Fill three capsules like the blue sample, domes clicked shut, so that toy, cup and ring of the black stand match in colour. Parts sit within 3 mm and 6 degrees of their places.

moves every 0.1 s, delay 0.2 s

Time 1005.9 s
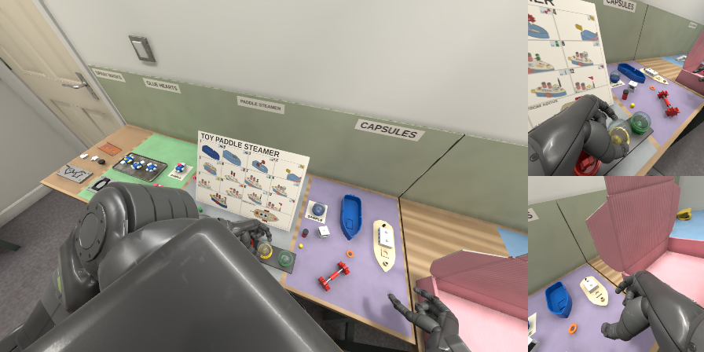C550 R591644268485565575598500520040t515509625i515584625m506543575r490540566l479539560e555620152 L497655305554572458438500421029t515484624i515424625m506455563r489458556l478458551e406608250 E545550

hold
hold
hold
L500500500
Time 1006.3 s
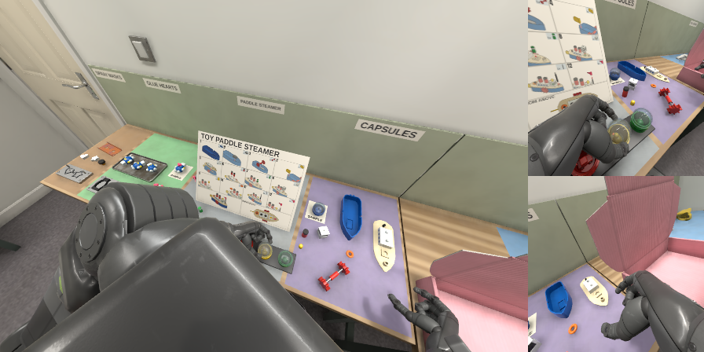C550 R591644268485565575598500520040t515509625i515584625m506543575r490540566l479539560e555620152 L498658305554572458438500421029t515484624i515424625m506455563r489458556l478458551e406609250 E545550

hold
L500501500
L501501501
L501501501
hold
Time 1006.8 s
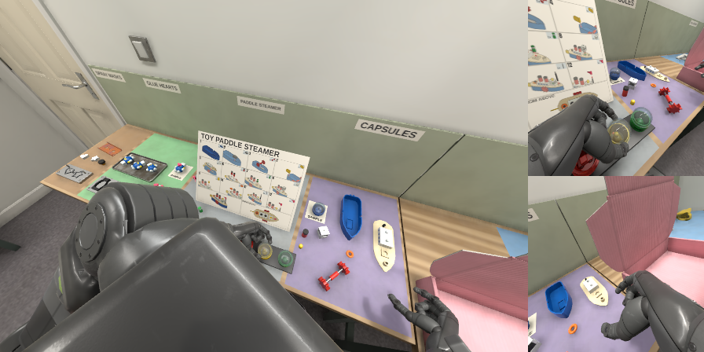C550 R591644268485565575598500520040t515509625i515584625m506543575r490540566l479539560e555620152 L498659304554572458438500421029t515484624i515424625m506455563r489458556l478458551e406609250 E545550

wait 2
Lt500494499i501506499
Lt501500500i500501500
Lt500501500i500499500
Lt500501500i500498500
Lt500502500i500498500
Lt500503500i500498500
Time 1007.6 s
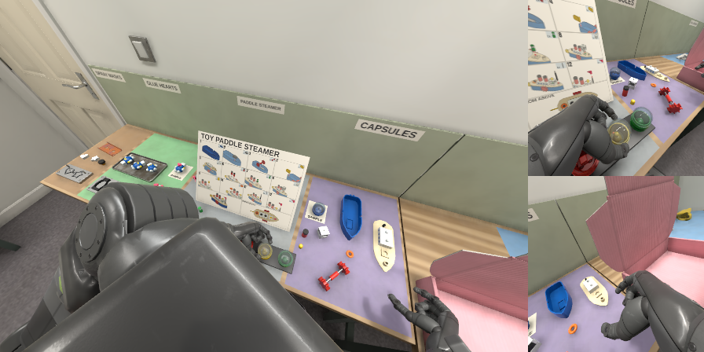C550 R591644268485565575598500520040t515509625i515584625m506543575r490540566l479539560e555620152 L498659304554572458438500421032t515486624i515422625m506455563r489458556l478458551e406609250 E545550

Lt500506500i500494500m500501504r500500503l501502503
Lt500504500i500495500m500502507r500501503l500501503
Lm500502507r500502507l501502506
Lm500500506l500501504
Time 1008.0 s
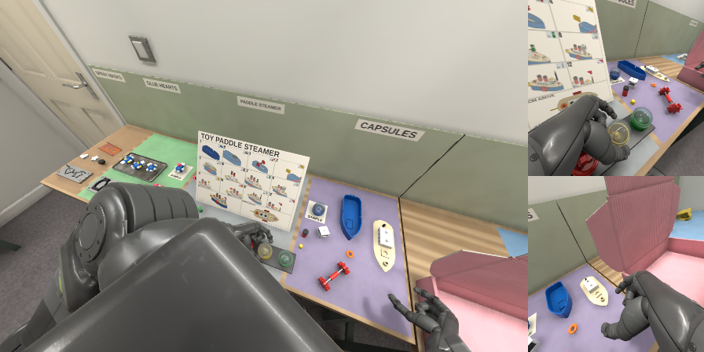C550 R591644268485565575598500520040t515509625i515584625m506543575r490540566l479539560e555620152 L498659304554572458438500421038t515490624i515418625m506456565r490458557l478459552e406609250 E545550

Lm500499505l500500503
Lr500500502l500500502
L501495501r500500502
L501487501
